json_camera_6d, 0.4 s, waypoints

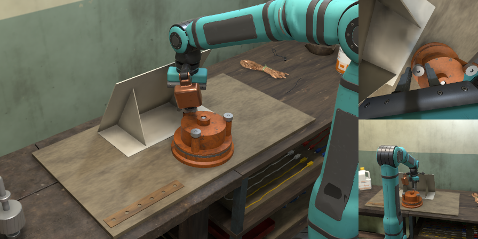R 23 -38 1385, 0 84 54, 99 6 -9, 35. Camera 841, 0 -84 -54
{"arm": {"position": [0.023, -0.038, 1.385], "rotation": [0.110, -0.537, 0.836, 0.994, 0.064, -0.090], "gripper": 0.035}}

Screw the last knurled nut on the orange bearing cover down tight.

{"arm": {"position": [0.022, -0.038, 1.384], "rotation": [0.708, -0.380, 0.595, 0.706, 0.384, -0.595], "gripper": 0.019}}
